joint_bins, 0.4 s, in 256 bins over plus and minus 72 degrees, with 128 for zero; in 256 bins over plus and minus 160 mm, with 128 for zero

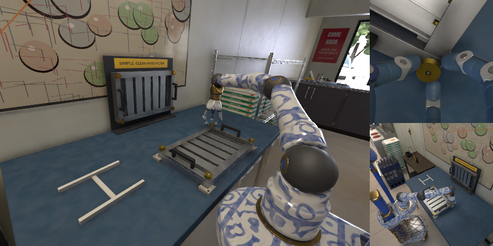R joints 62 63 63 61 -53 82 -10, 544 -348 923, 0 1 -100, 100 -1 0, 29, tips 0 -22 145, 19 10 145, -18 14 146. Torso joints 502. Base. Camera 73 455 1301, 59 -70 -39, -74 -66 7

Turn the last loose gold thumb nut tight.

130 133 138 128 119 133 46 49 128 128 128 128 128 128 128 128 128 128 128 128 128
